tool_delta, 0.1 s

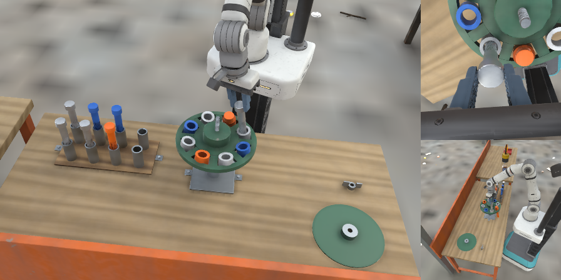R 113 699 817, 19 98 7, -82 13 55, 31. Base. Camera 992, 3 72 69, 100 -4 0

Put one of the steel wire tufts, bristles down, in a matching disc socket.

R501500552501499500489 B500500500
